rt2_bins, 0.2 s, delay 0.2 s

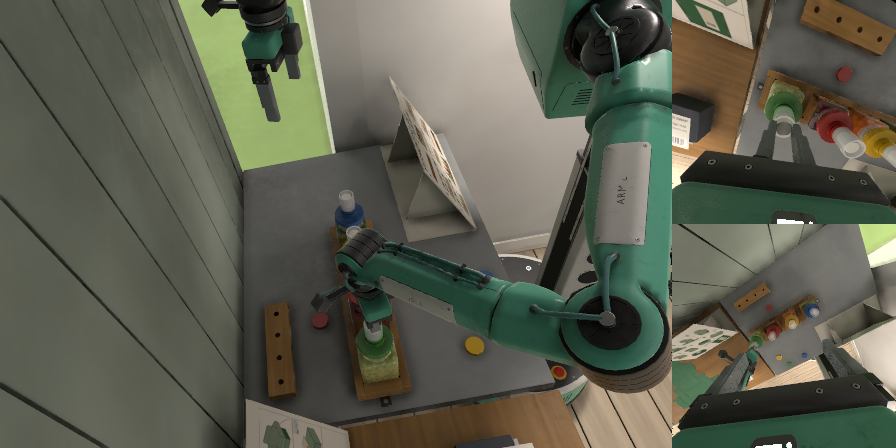R 594 187 613, 0 0 -100, -20 -98 0, 110. L 477 410 231, 0 0 -100, 32 -95 0, 22. Base. Camera 430 874 1062, 11 -65 -75, -99 -2 -13

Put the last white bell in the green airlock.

0 128 128 128 128 128 128 0 128 128 128 128 128 128 171 128 128 128
